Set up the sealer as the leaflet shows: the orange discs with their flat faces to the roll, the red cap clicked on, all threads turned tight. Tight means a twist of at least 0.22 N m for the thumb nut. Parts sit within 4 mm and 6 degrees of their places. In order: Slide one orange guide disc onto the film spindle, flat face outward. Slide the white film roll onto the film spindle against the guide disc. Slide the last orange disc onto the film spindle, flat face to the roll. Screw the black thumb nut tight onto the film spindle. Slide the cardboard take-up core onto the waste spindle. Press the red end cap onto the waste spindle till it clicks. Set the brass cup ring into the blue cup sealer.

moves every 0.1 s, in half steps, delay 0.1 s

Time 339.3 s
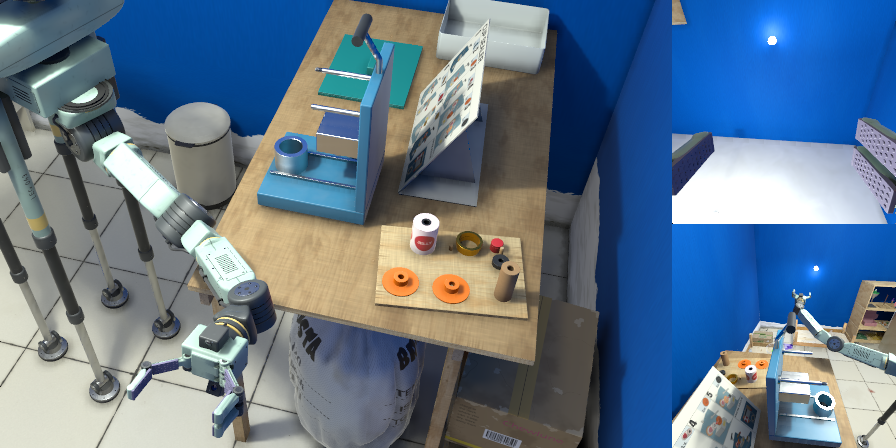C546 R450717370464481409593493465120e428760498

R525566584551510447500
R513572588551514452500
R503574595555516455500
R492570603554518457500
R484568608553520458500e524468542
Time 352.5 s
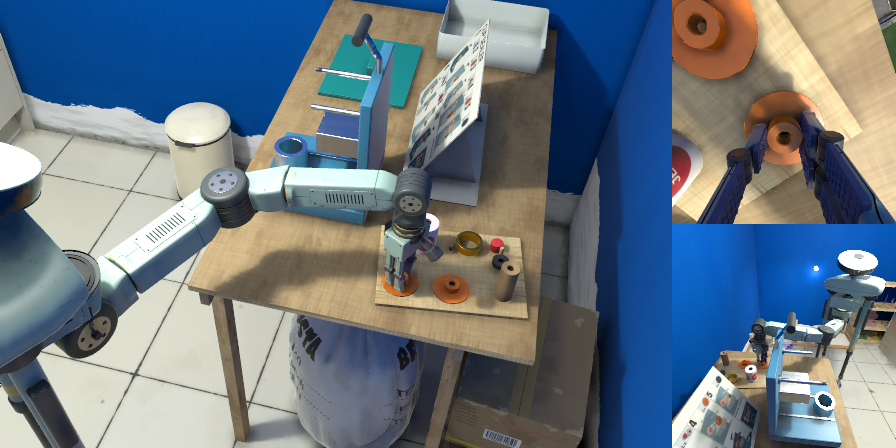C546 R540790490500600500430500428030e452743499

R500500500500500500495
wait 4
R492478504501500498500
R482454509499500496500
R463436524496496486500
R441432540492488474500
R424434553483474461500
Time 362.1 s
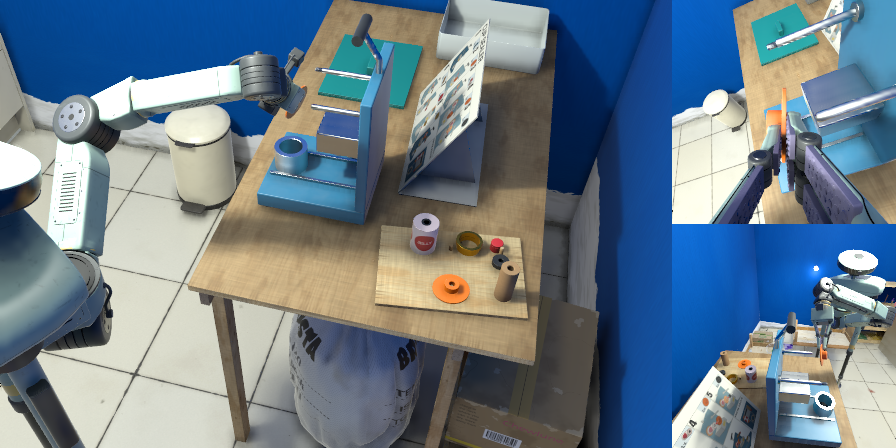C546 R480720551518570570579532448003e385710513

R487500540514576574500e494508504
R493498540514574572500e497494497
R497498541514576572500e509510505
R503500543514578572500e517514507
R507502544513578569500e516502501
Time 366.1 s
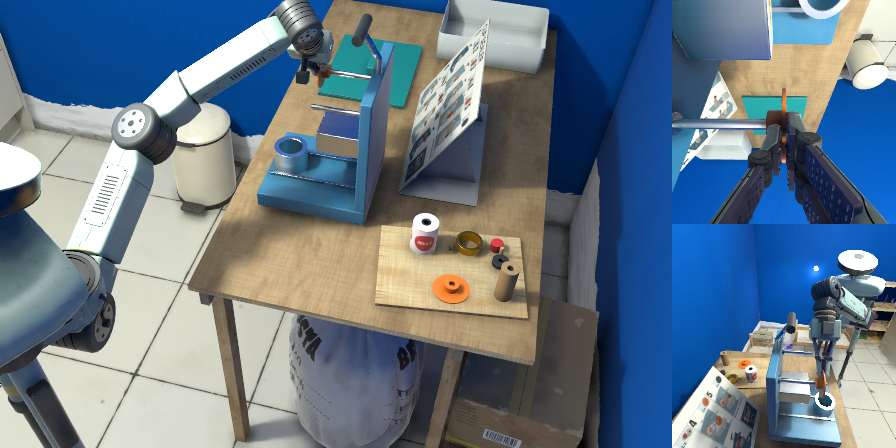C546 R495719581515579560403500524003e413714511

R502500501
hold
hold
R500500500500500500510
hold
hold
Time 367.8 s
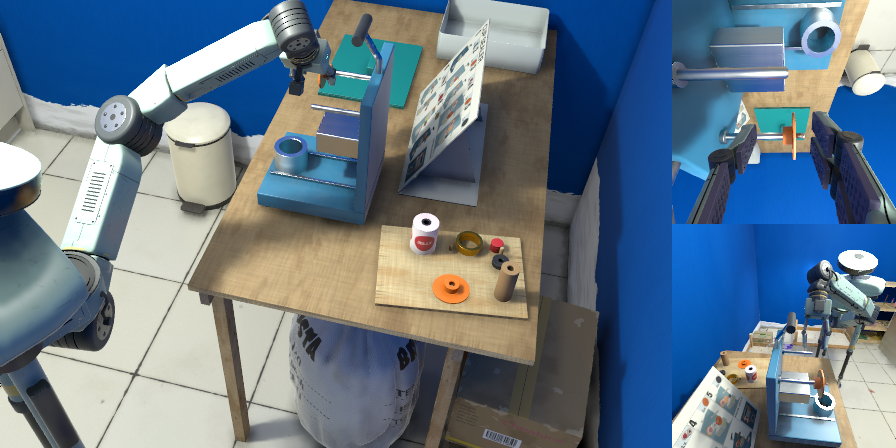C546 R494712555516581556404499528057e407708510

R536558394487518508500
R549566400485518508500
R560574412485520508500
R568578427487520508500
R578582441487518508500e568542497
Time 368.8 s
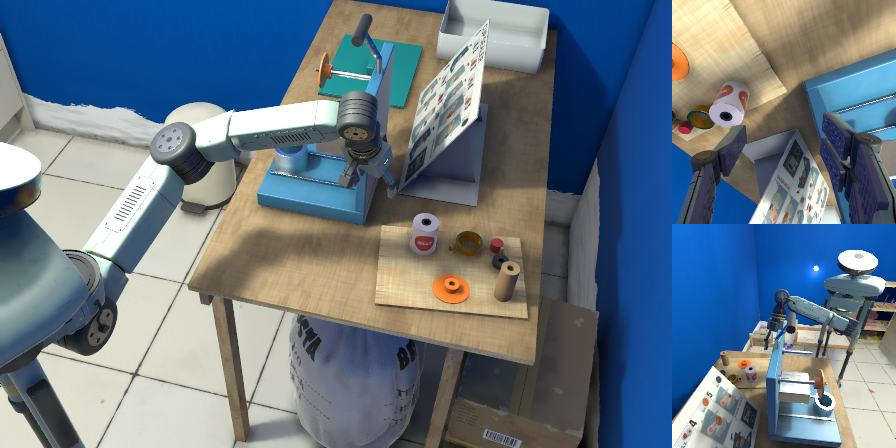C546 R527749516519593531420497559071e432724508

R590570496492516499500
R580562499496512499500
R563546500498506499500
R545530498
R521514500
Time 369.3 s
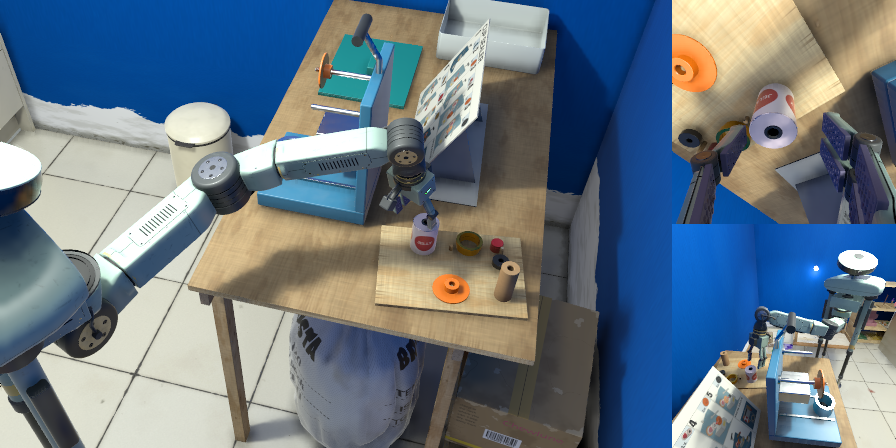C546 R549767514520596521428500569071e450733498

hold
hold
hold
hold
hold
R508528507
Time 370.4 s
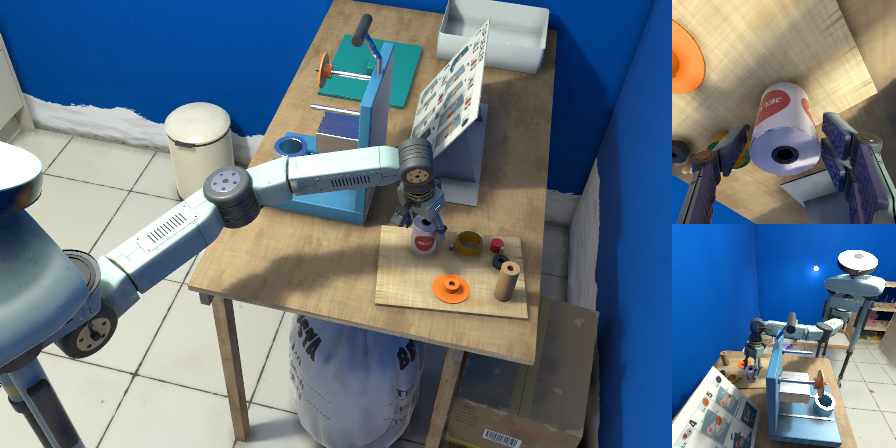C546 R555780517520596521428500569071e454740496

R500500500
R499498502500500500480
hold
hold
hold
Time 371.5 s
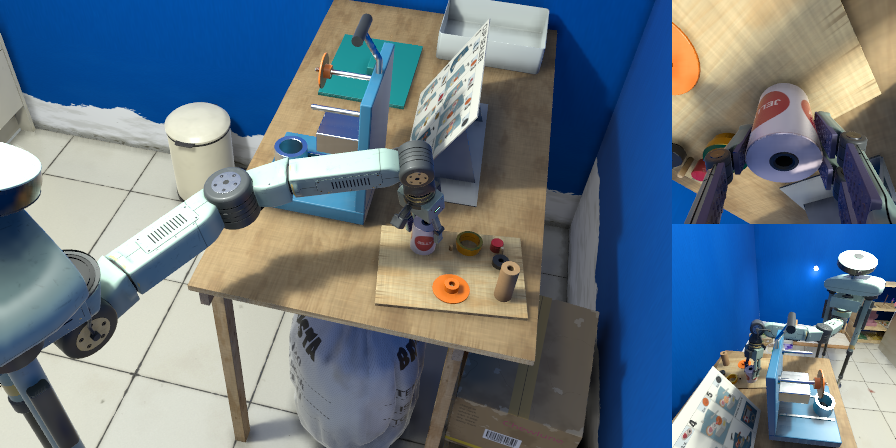C546 R555781517520596521428500569056e454740496

R449440494496492492500
R422442494492484485500
R398444498486474472500e372504591
R383448504478464463500e349522590
R380452514473460462500e344534573
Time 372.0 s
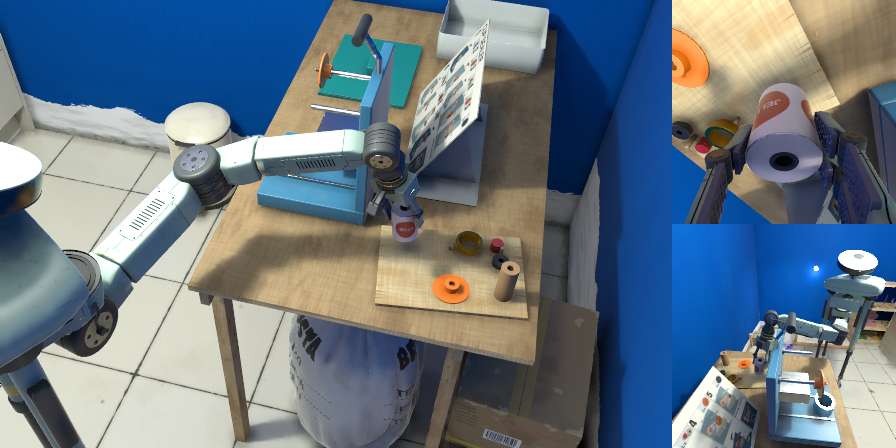C546 R539768516530593520421513560055e434737511

R381454522469458460500e345542555
R379456534465458459500e346558540
R383456544462460460500e356564523
R390456555460462462500e371570509
R395456565457464463500
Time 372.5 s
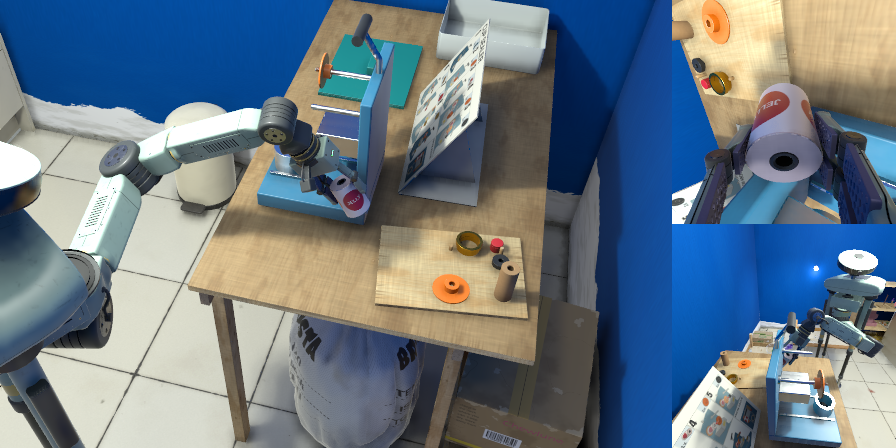C546 R507755523558581512419555519055e393750524

R399456577454468462500
R410458584453470464500
R418458597450472465500
R429458603448474466500
R441458609447476468500
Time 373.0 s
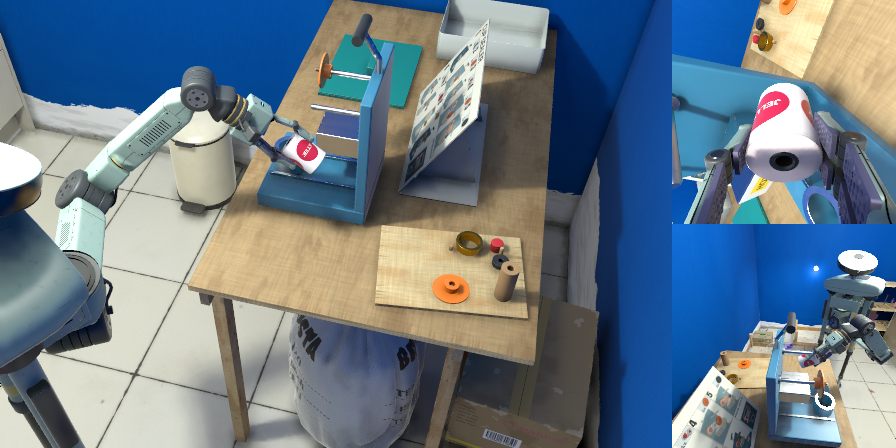C546 R481744544580560502444576468056e369768521

R453458617445480468500
R469458622445484469500
R485460623446486472500
R505462613459488478500
R520468601471492484500
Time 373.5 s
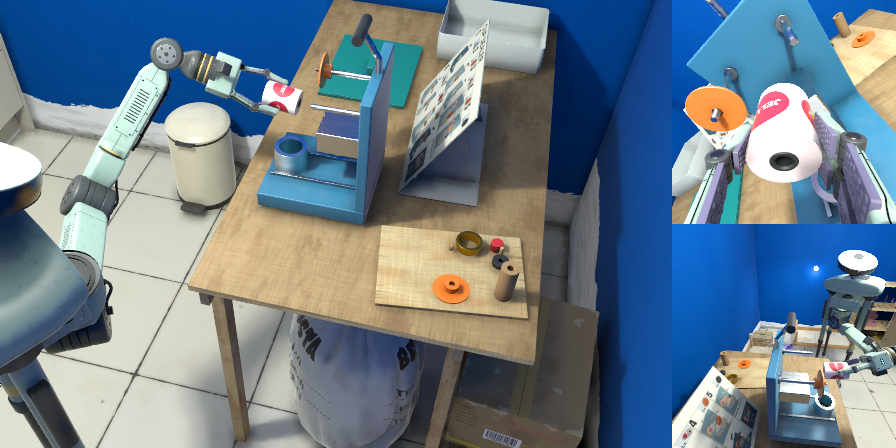C546 R470733575594534492472560425056e372768522

R531476573486496491500
R532484544495496496500
R521490519
hold
hold
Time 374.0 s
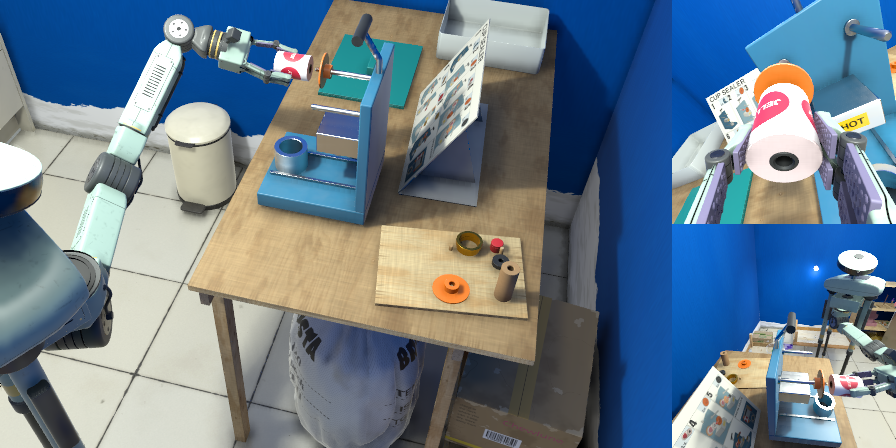C546 R476727592596525491479550416056e386755525

hold
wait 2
R503498499
R507498498
R509498497
R511498497
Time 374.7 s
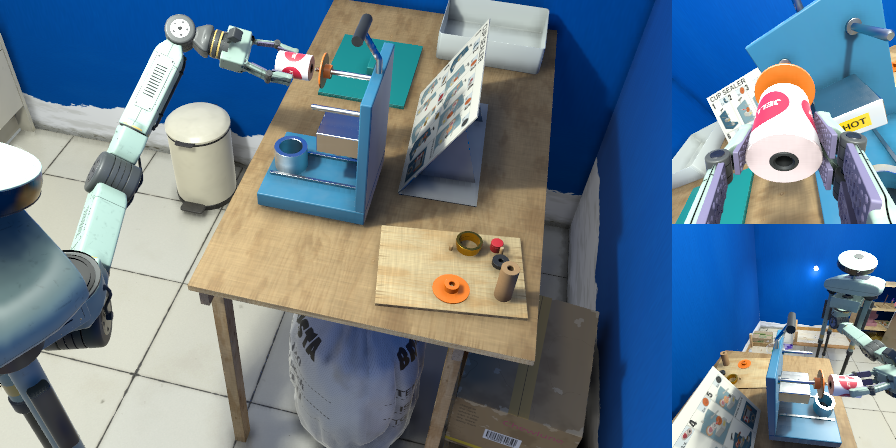C546 R476727592596525491479550416056e387755525

R509500497
R509500497
R509498497
R511498497
R509500497
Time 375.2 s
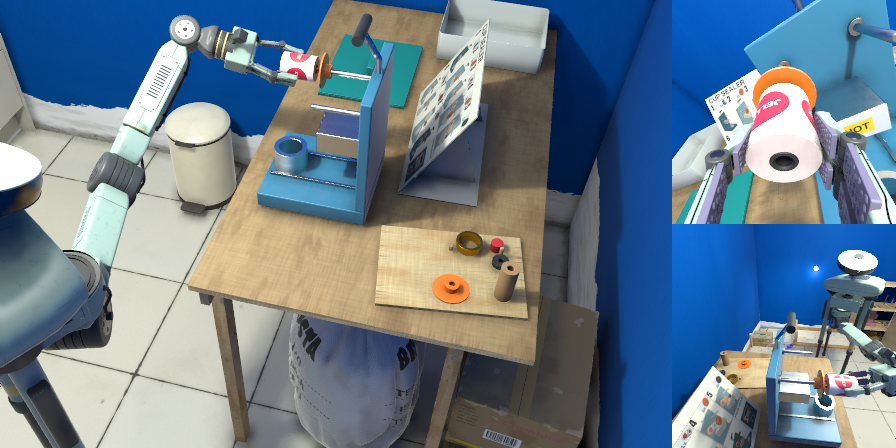C546 R479727591596525491479550416056e388755525

R509500497
R509500497
R511498497
R509498499
hold
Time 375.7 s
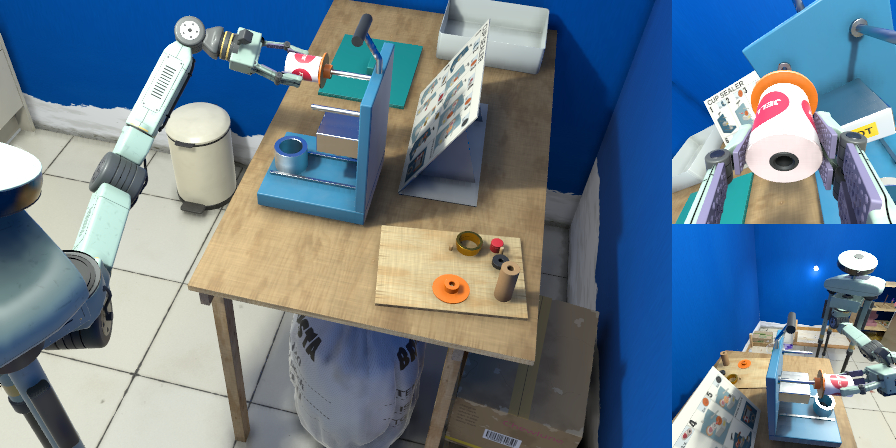C546 R482727591596525491479550416056e389756525

hold
hold
R521500494
R542500488
R559500486
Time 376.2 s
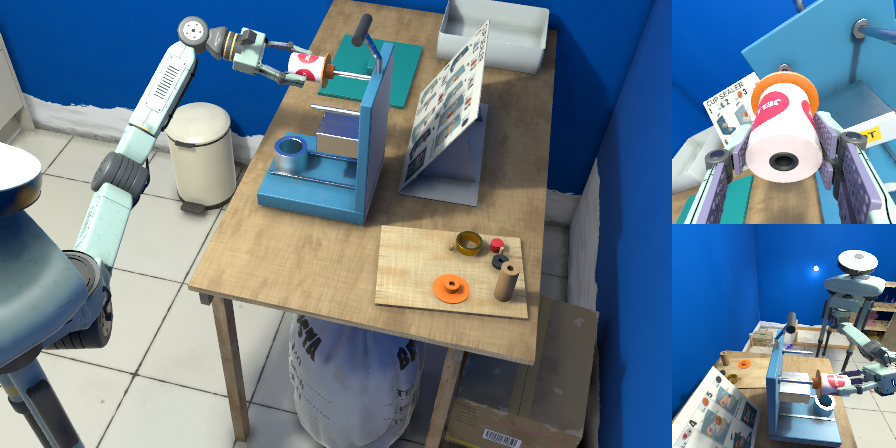C546 R485727590596525491479550416056e390755525

R562500484
R562498482
R560498484
R553498486
R541500490
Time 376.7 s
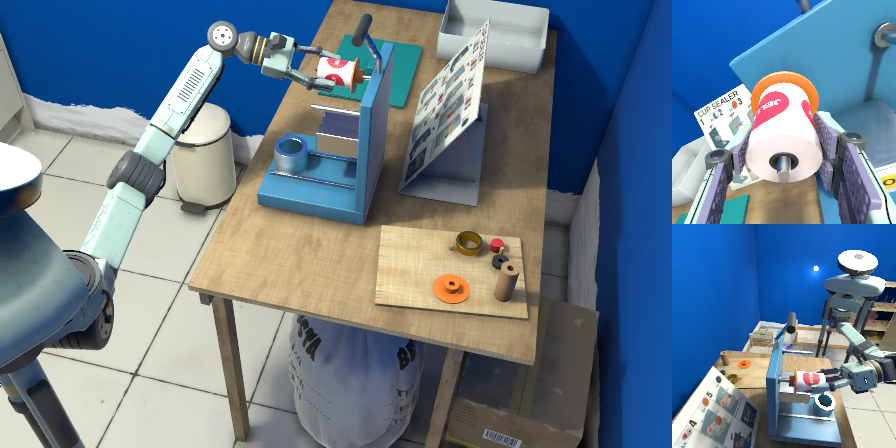C546 R502727586596525491479550416055e399754524

R521500494
R507500498
hold
hold
R500500500500500500512
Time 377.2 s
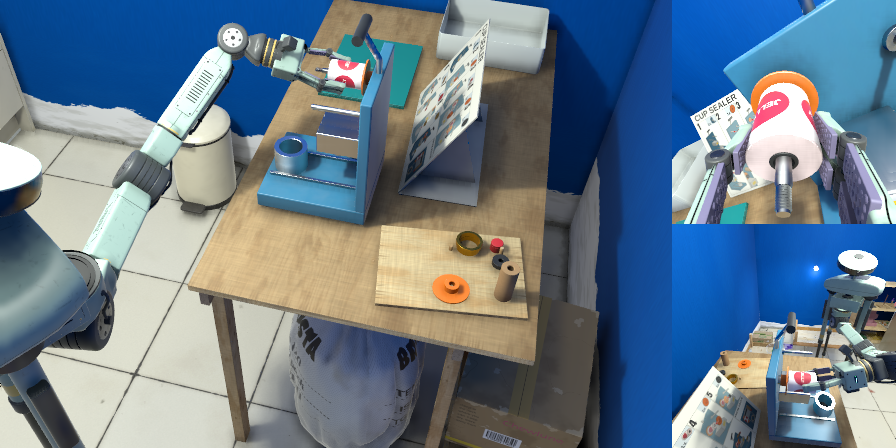C546 R506727585596525491479550416055e402754524

hold
hold
hold
hold
hold
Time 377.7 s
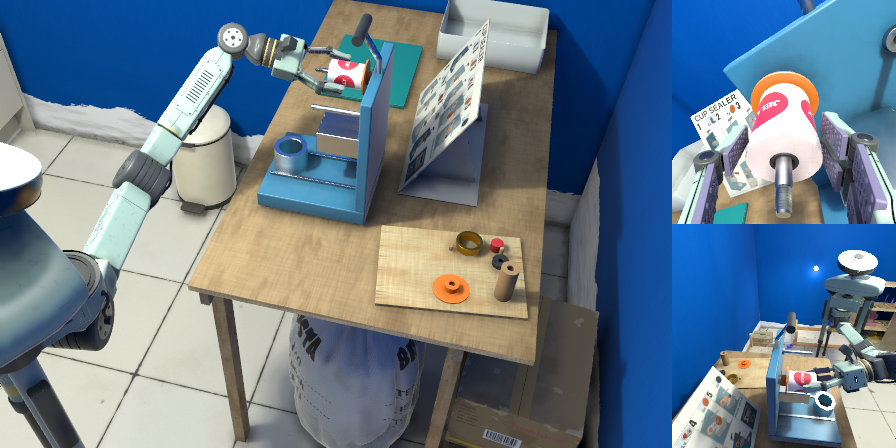C546 R506727585596525491479550416068e402754524

R467490504
R433482506500500500477
R410480500
R409484487504502501500
R423498460510504508500e431530499
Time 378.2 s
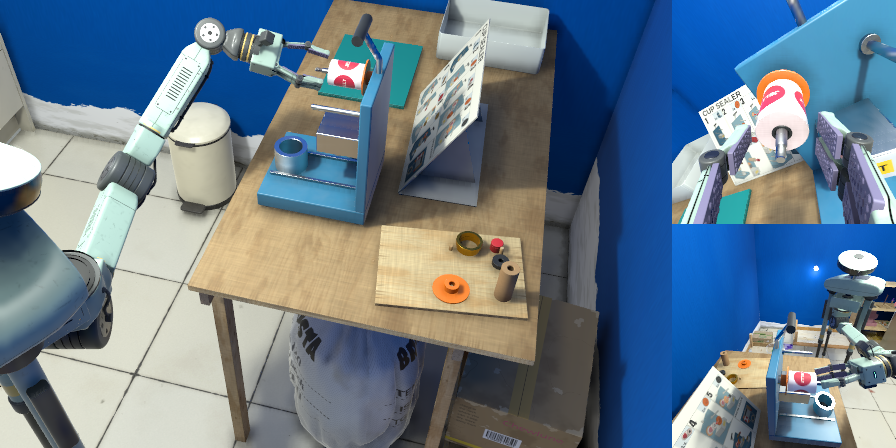C546 R491724585596525492480550416058e394755525

R439512430518508514500e433542493
R459530398528512524500e437532494
R481544384535516535500
R500550376540520540500
R512554378537522541500
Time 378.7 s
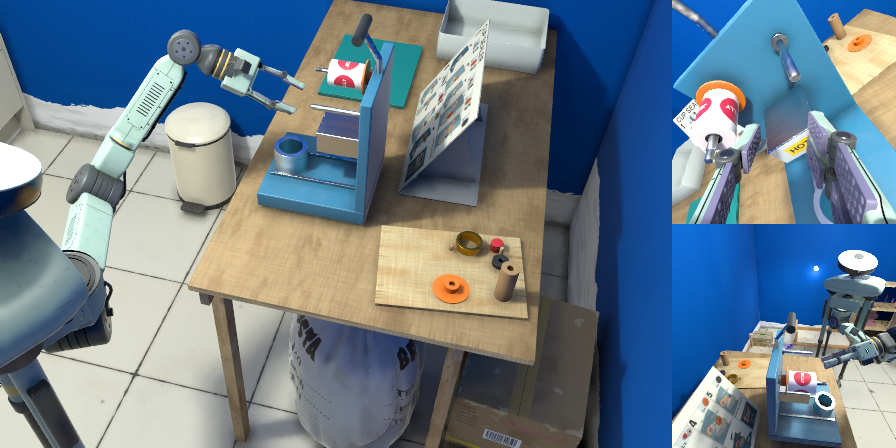C546 R480730562588546493462563432045e376763523

R523560377536526543500
R530558381534528545500
R538558384532530544500
R540558389528532543500
R543560392526534544500
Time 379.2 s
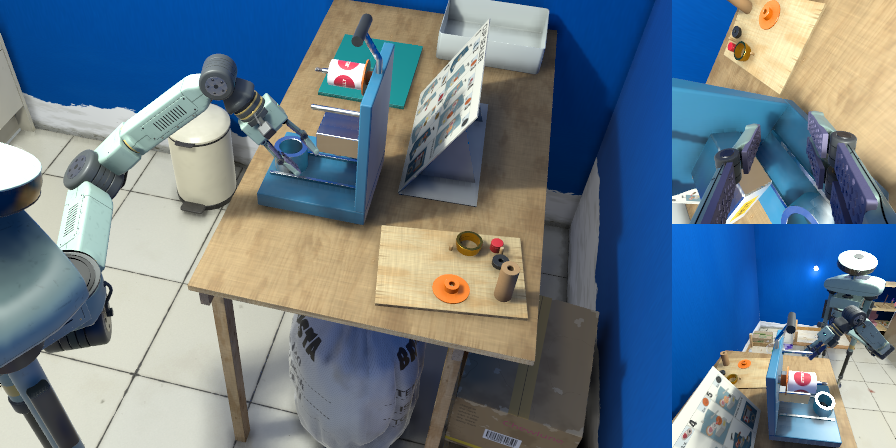C546 R487746530562579495425557467045e377754524

R548560391524536543500
R553558395520536542500
R555560394517538544500
R558558399514538542500e623442471
R558558399512538542500e629446458
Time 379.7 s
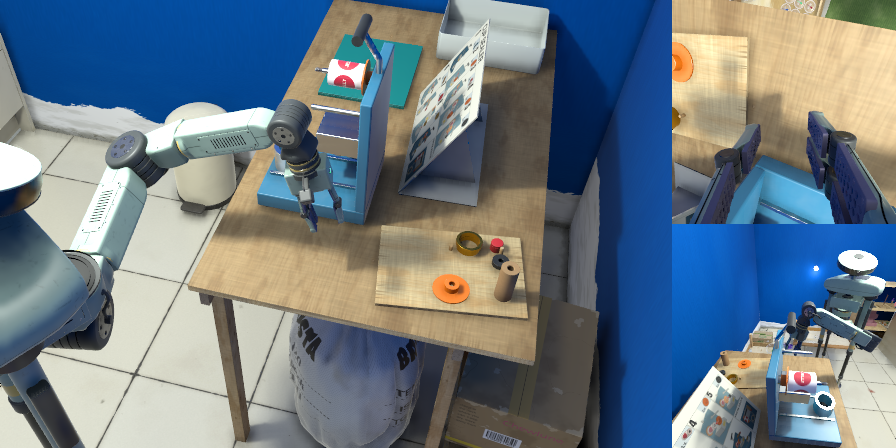C546 R501762501524597498403524505045e402740522

R555552408508530534500e610448452
R549546419503520522500e590470456
R539534439501512511500
R527524456
R514512477500500500500
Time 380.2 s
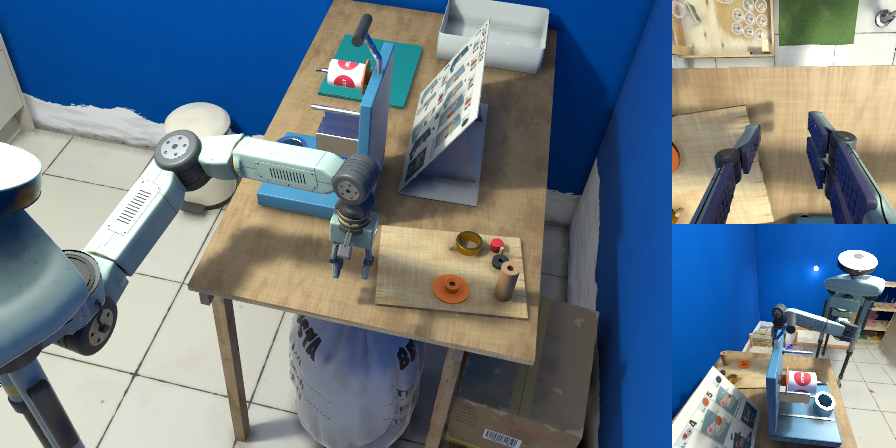C546 R514774480500600500404500527045e430730511

R504504493500500500500
hold
hold
hold
B505496500
B513488501
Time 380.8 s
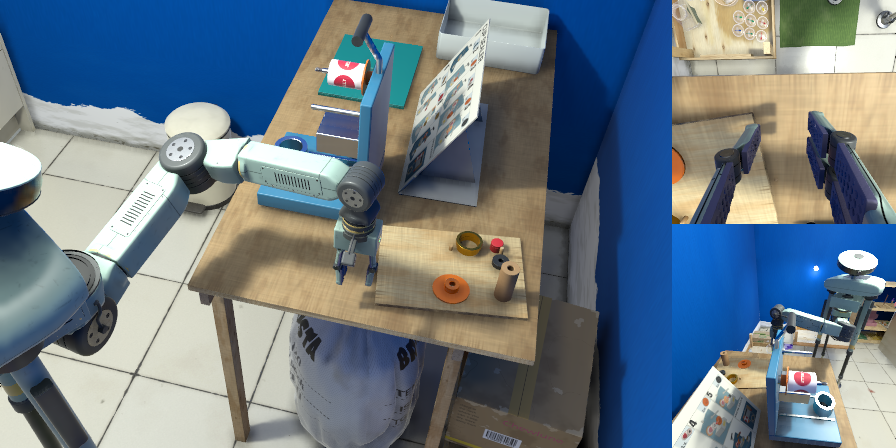C546 R515775478500600500404500527045e432731510

B523480502
B532473503
B538468504
B542464504
B545461504
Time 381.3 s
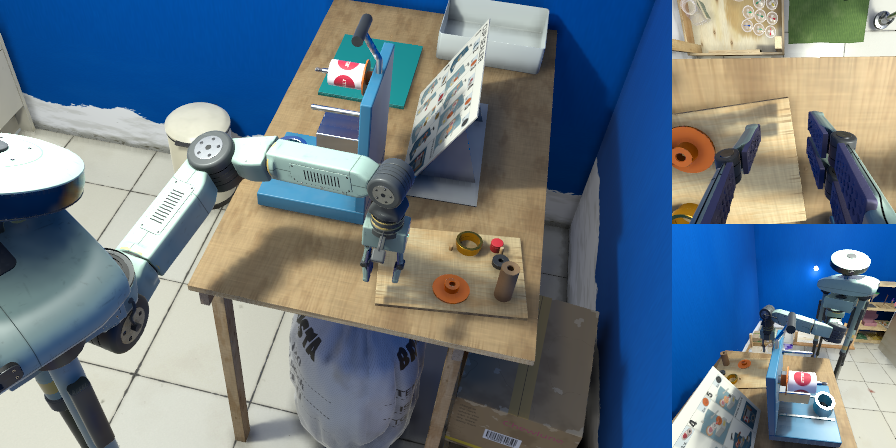C546 R531775481500600500403500526045e448731512

B544462504
B540465504
B535470503
B528476503
B520483502
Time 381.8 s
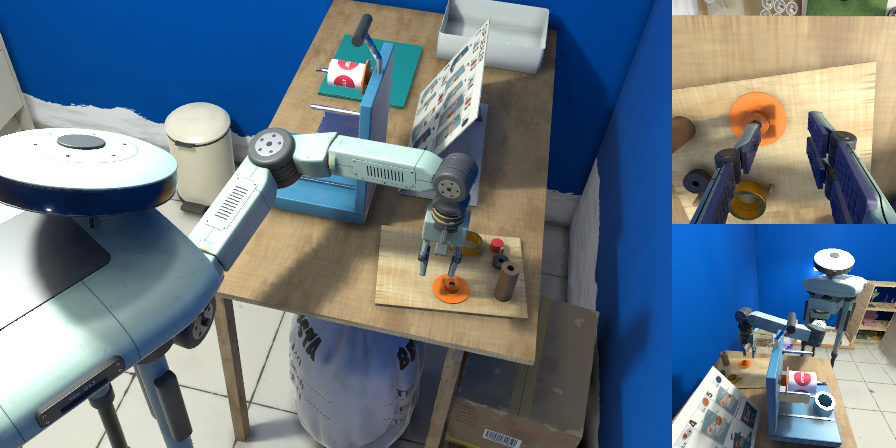C546 R560775486500600500403500524045e476731516

B510491501
hold
hold
hold
hold
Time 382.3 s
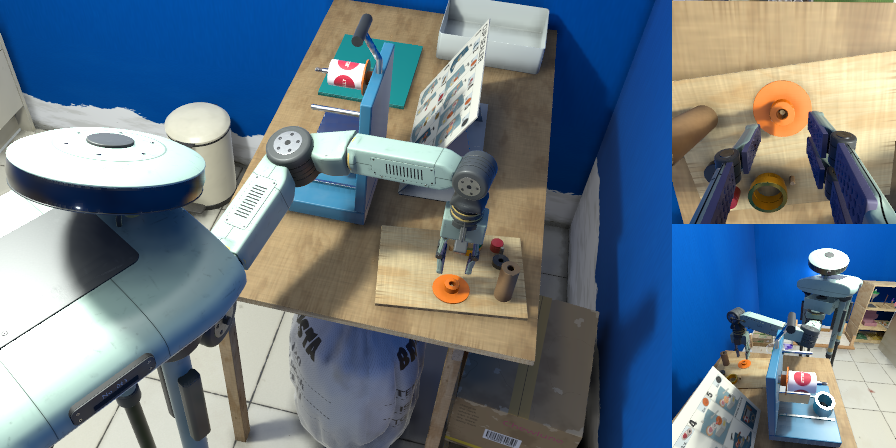C546 R567775487500600500403500524045e483731517

hold
hold
R501522496
R504542493
R504546495
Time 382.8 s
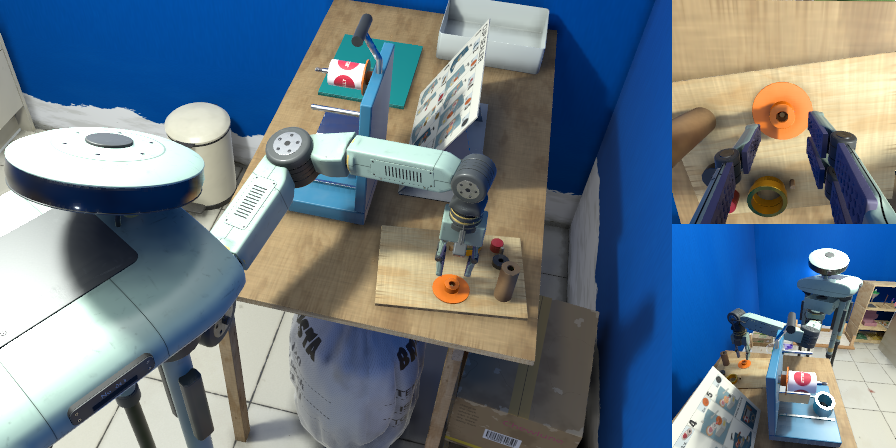C546 R567778487500600500403500524045e483731517

R501536496
R498520499
R500506500
hold
hold
R500520500
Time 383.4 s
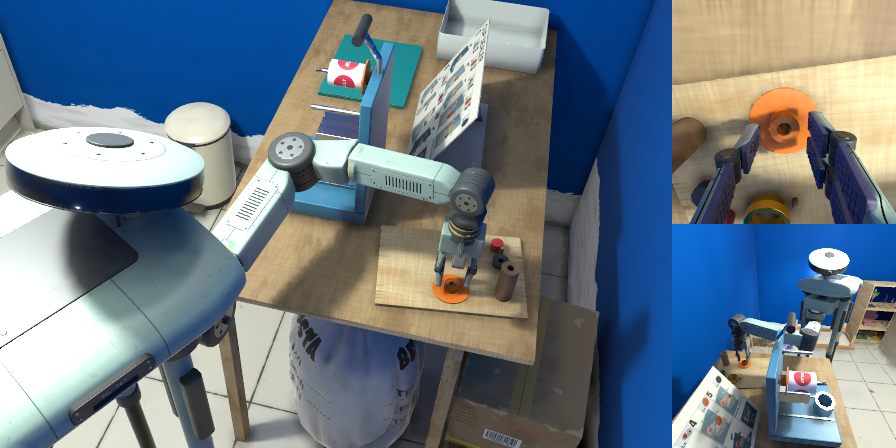C546 R567785486500600500403500524045e483735518

R500536500499500502481
R500530500
hold
hold
hold
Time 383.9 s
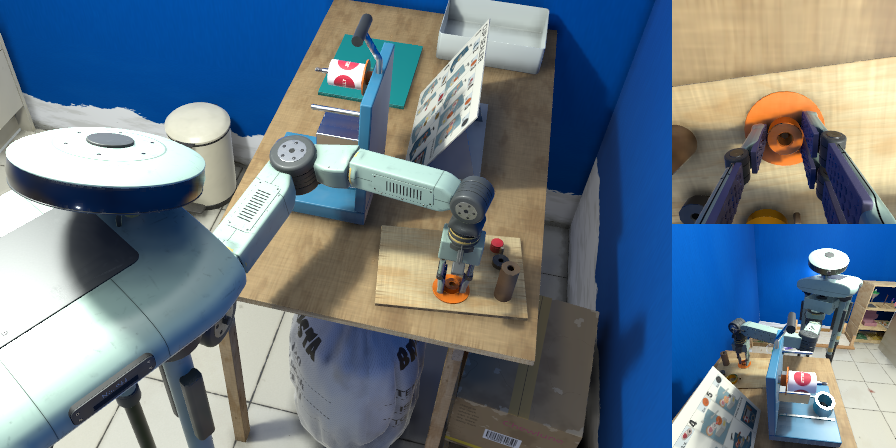C546 R567790486499600500403499524030e484737518

hold
R500500500500500500495
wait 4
R495472503
R488444505499498497500
R467428510497494495500
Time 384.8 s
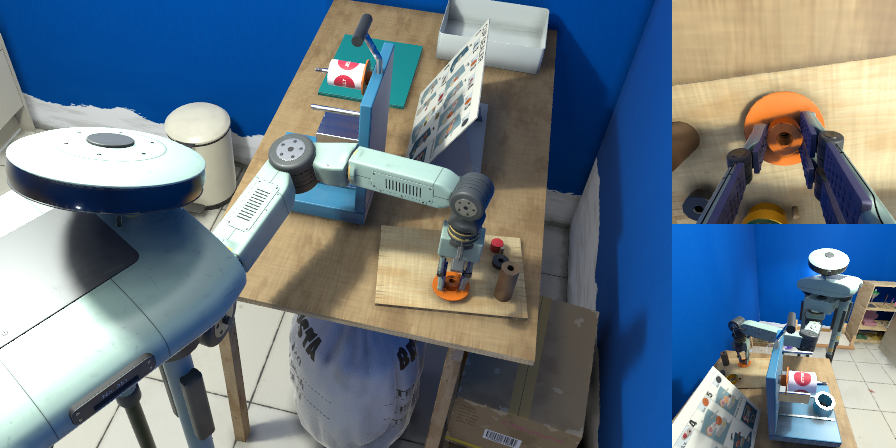C546 R567786486500600500403500524030e483736518

R443428519497488491500
R419432528493480483500
R404434538489470475500
R400442543485464470500
R396448548482462465500
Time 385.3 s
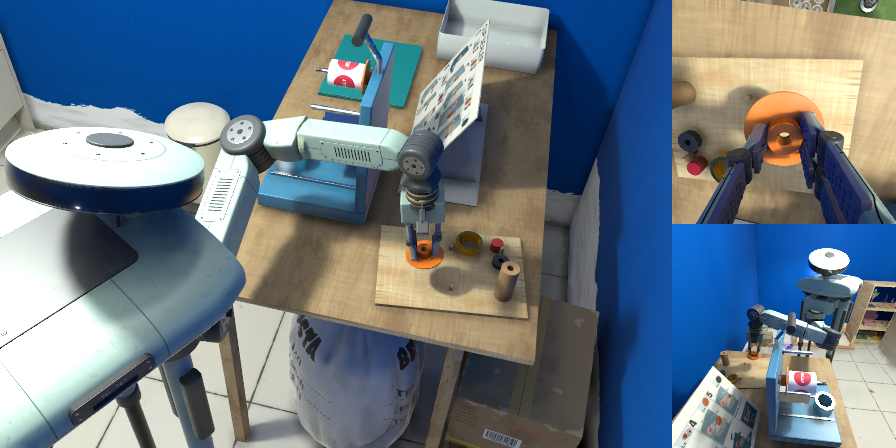C546 R548767493517599496402517505030e460730525

R399454553478462465500
R399458560475462467500
R399460564471464465500
R403462565469466465500
R405464572467466466500
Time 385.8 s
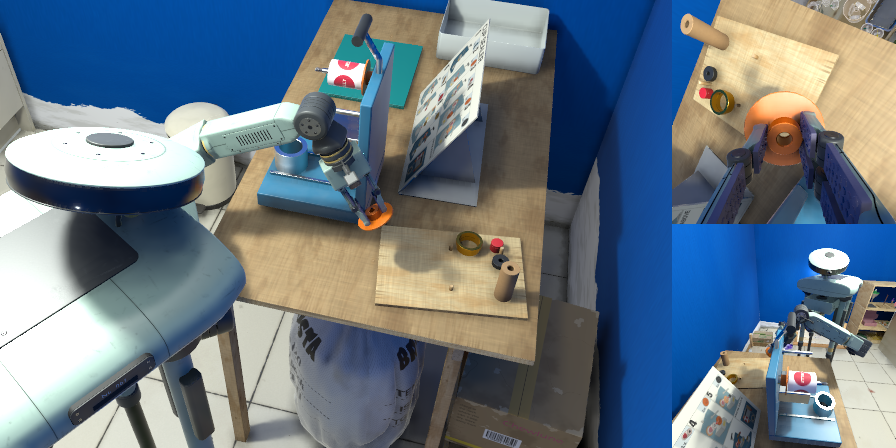C546 R520755508551585487417544466030e415745525

R406466577464468467500
R408466582462470469500
R413468585462472469500
R420468592459476470500
R425470595457478469500
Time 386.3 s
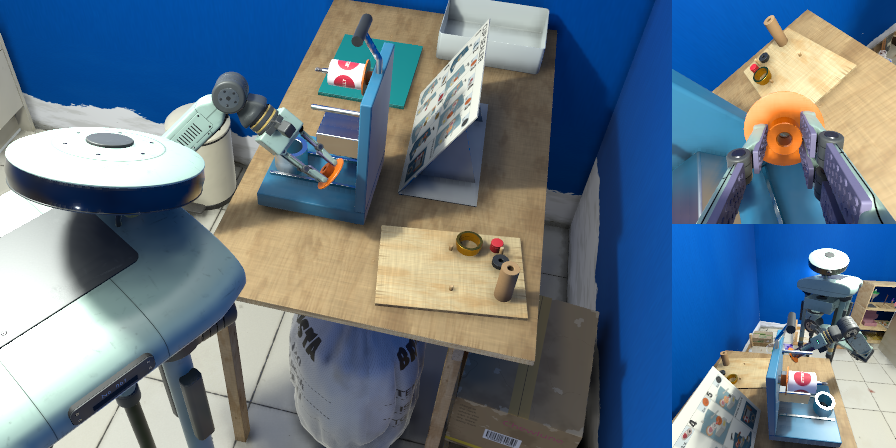C546 R495746530578560481447547430030e390769512

R431470602455480469500
R438470606455482469500
R451470612455486471500
R464468619453488470500
R482466620454490473500
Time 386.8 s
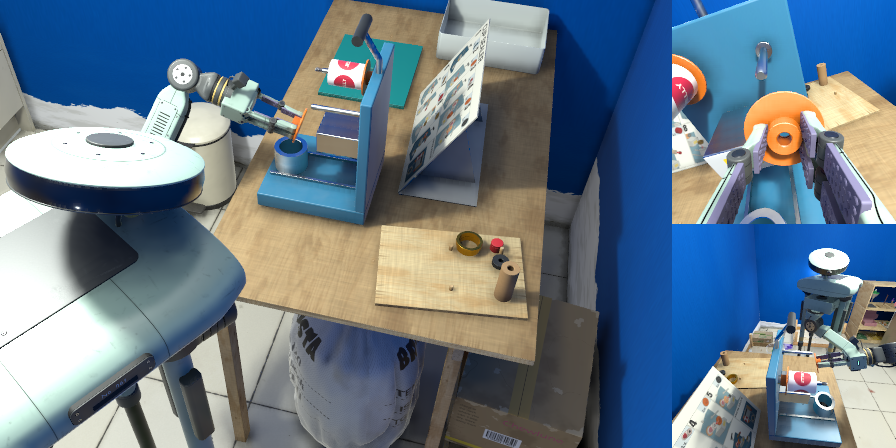C546 R478737558594526476470524408030e390779509

R500466618458492474500
R519464609469496479500
R535470591481498487500
R537472567489498494500
R531482542
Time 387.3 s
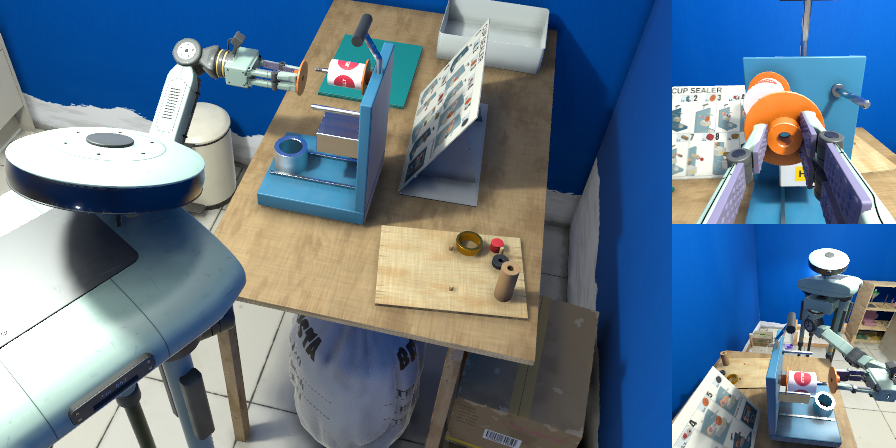C546 R481729586597501475475501403030e406770521

R520490521498498499500
R511496506
hold
hold
hold
R506500500
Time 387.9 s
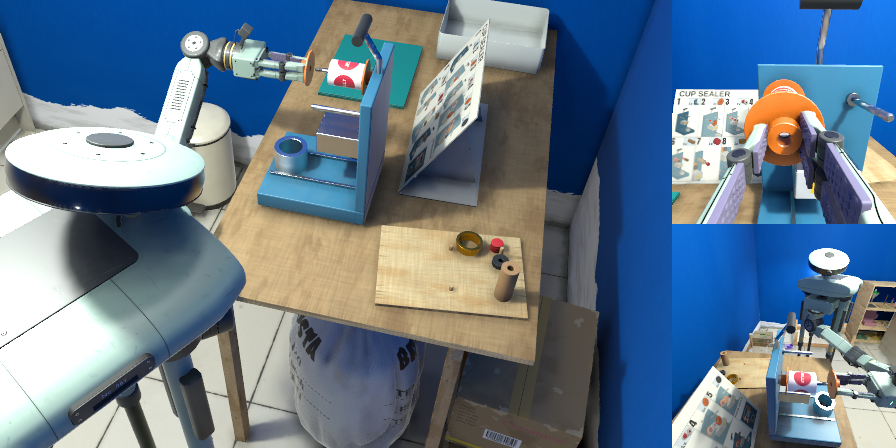C546 R484727590597500476476500403030e411765524

R511500499
R513500498
R511500497
R511498497
R511498497
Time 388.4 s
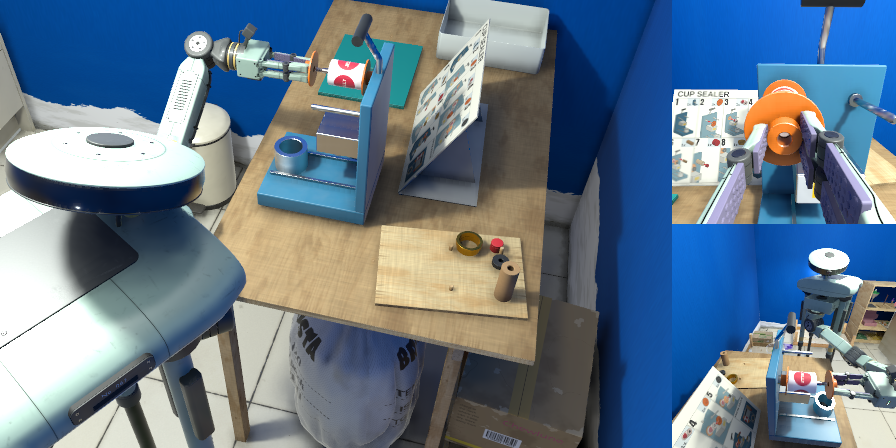C546 R486727590597500476476500403030e412765524

R511500497
R511500497
R511500497
R511500497
R511500497
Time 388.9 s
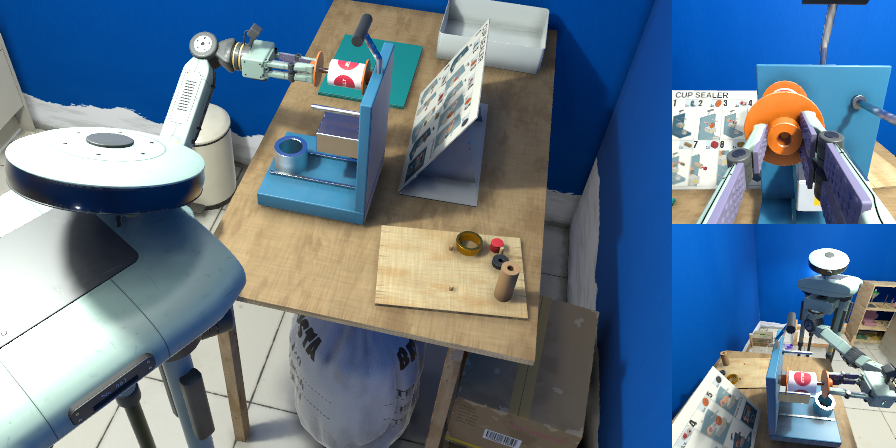C546 R489727589597500476476500403030e413766524

R511500497
R509500497
R509500497
R509498497
R511498497
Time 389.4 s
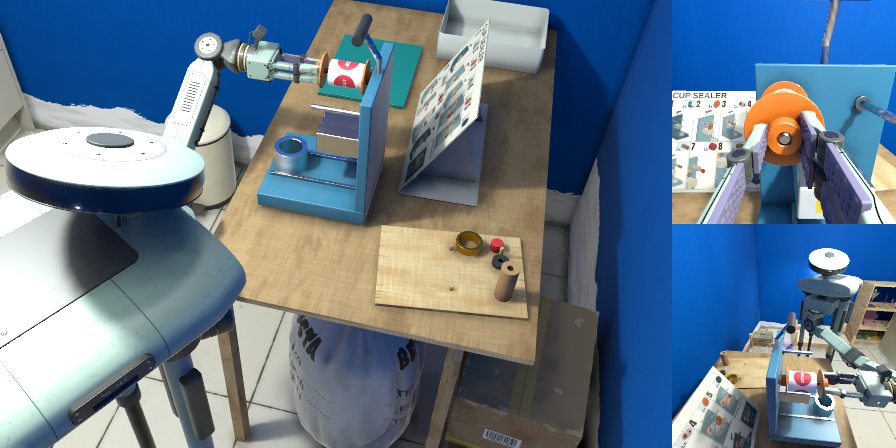C546 R492727588597500476476500403030e413767524

R511500497
R509500497
R505500497
hold
R500500500
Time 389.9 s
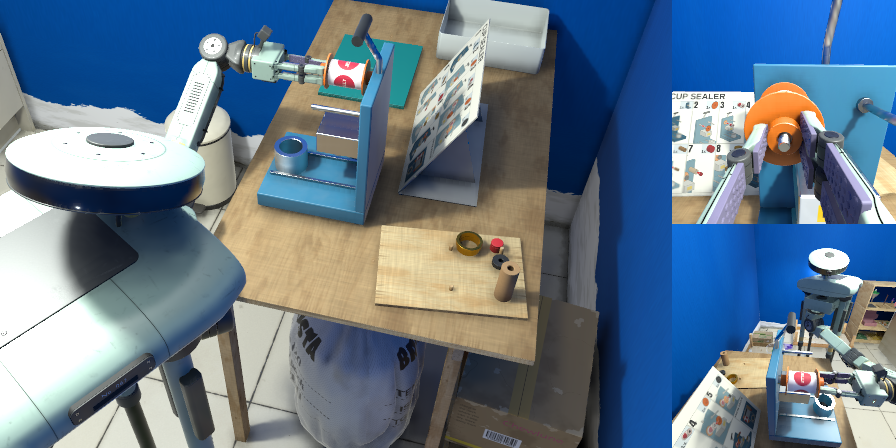C546 R494727587597500476476500403030e414767524

hold
R500500500500500500513
hold
hold
hold
hold
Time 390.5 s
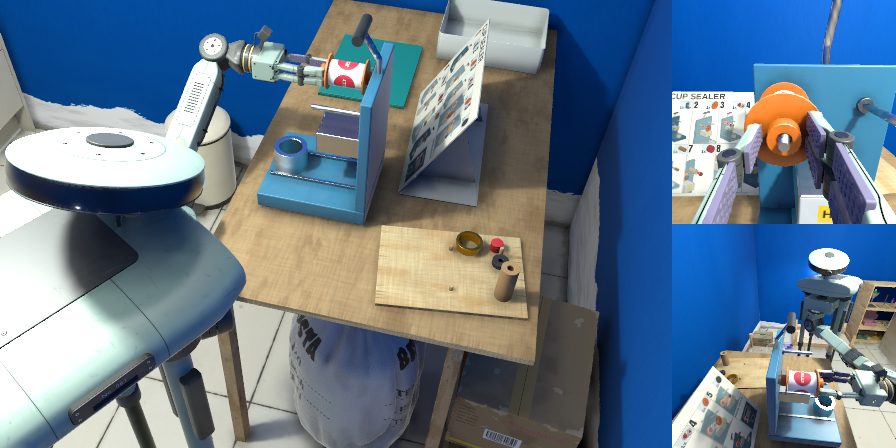C546 R495727587597500476476500403043e414767524

hold
hold
hold
R472498503500500500509
R444494503
R436486483501500504500
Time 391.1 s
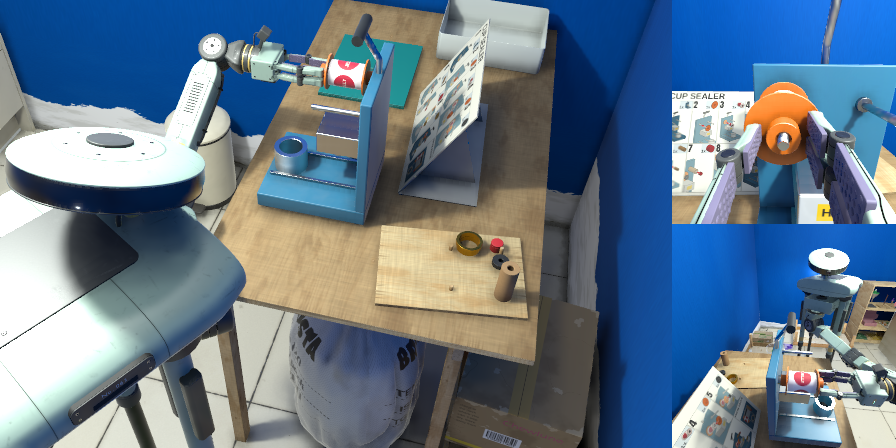C546 R493727588597500476476500403044e413767524

R449478456503500509500
R465468426503500516500
R485464403503502522500e435488468
R505466386500500532500e435468468
R522472379495498541500e441450468
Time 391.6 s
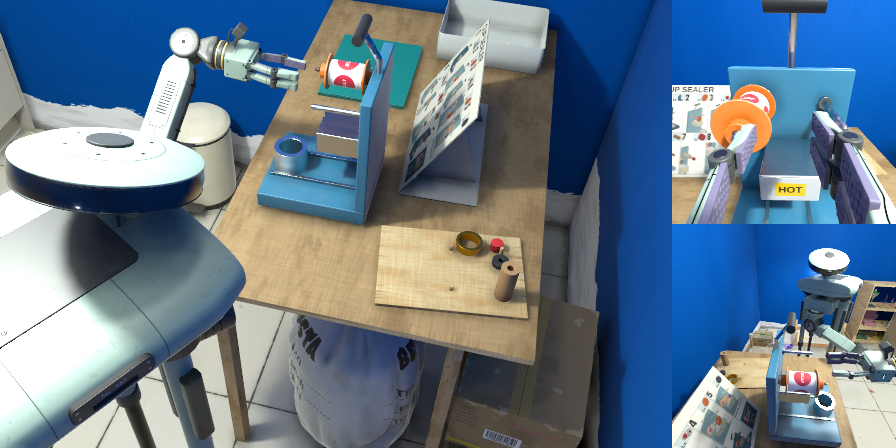C546 R481720573597511477477499403052e399766518

R538482378490496545500e456434475
R550488378485492548500e464418476
R562498386481488546500e479408481
R573508391481486546500
R580518402483484545500
